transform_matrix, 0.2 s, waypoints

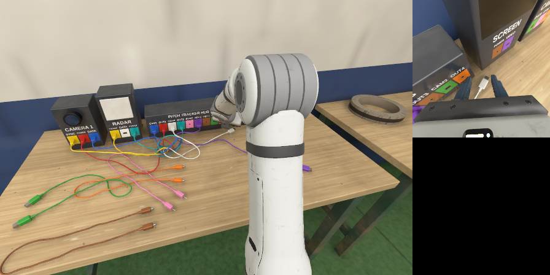R 695 -119 50, 60 -37 -71, -53 -85 -1, 45. Base. Head -12 38. Camera 8 133 530, 77 -16 -61, -20 -98 0
matrix: 0.601 -0.533 0.595 0.695 -0.387 -0.846 -0.368 -0.119 0.699 -0.009 -0.715 0.050; gripper: 0.045
base: 0.000 0.000 0.000
head: -0.202 0.659

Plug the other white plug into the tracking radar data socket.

matrix: 0.587 -0.566 0.579 0.692 -0.406 -0.824 -0.394 -0.124 0.700 -0.004 -0.714 0.022
base: 0.000 0.000 -0.001
head: -0.187 0.665
